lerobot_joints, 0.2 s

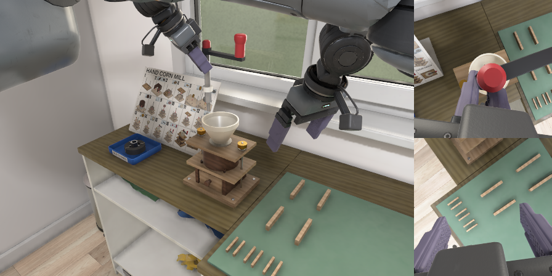R joints 102 123 -109 130 -70 3 52, 248 -463 1075, 27 26 -93, 70 -71 0, 94. L joints 90 -3 -90 96 -65 -26 132, 427 -215 1157, 36 -45 -82, -78 -62 0, 15. Torso joints 640. Base. Camera -299 -462 1366, 83 28 -49, 30 -95 -3
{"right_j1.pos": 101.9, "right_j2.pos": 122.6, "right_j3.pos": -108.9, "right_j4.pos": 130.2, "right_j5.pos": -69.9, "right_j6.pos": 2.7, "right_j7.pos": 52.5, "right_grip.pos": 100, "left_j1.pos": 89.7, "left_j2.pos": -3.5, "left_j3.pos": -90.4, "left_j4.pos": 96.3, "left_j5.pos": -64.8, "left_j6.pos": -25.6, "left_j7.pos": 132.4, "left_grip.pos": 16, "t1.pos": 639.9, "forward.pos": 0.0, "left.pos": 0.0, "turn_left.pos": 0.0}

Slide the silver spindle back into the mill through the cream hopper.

{"right_j1.pos": 102.0, "right_j2.pos": 122.5, "right_j3.pos": -109.0, "right_j4.pos": 130.2, "right_j5.pos": -69.9, "right_j6.pos": 2.7, "right_j7.pos": 52.6, "right_grip.pos": 100, "left_j1.pos": 89.3, "left_j2.pos": -8.2, "left_j3.pos": -90.2, "left_j4.pos": 91.4, "left_j5.pos": -64.9, "left_j6.pos": -25.9, "left_j7.pos": 133.0, "left_grip.pos": 0, "t1.pos": 640.0, "forward.pos": 0.0, "left.pos": 0.0, "turn_left.pos": 0.0}
